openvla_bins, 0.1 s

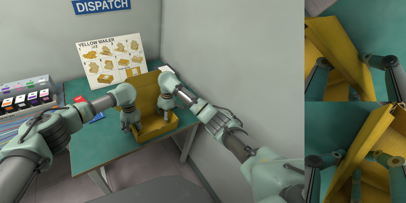R 75 76 796, 4 70 71, -90 34 -28, 37, tips 0 -27 147, 21 16 146, -21 16 146. L -95 136 735, 3 71 70, -89 34 -30, 4, tips 0 13 144, 6 -7 141, -5 -7 142. Base. Head -18 44. Camera 1431, 0 -72 -69

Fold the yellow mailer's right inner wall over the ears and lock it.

128 128 128 128 128 128 0 128 133 125 121 124 123 134 124 123 128 128 128 128 128 128 0 128 128 128 128 128 128 128 128 128 128 128 128 128 128
